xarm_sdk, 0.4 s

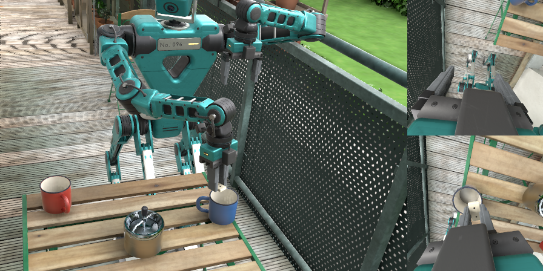R 609 -53 818, 9 3 -100, 39 -92 0, 23. L 346 113 1004, 0 0 -100, 0 -100 0, 94. Camera 1473 -508 1506, -79 37 -49, 37 92 9
right.set_servo_cartesian([609.5, -53.2, 817.7, 179.8, -5.7, 22.8])
right.set_gripper_position(208)
left.set_servo_cartesian([346.4, 112.8, 1004.3, -180.0, 0.0, 0.0])
left.set_gripper_position(850)

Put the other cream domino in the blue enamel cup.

right.set_servo_cartesian([616.5, -30.9, 809.1, 179.9, -7.2, 19.1])
right.set_gripper_position(145)
left.set_servo_cartesian([346.3, 112.7, 1004.3, -180.0, 0.0, 0.0])
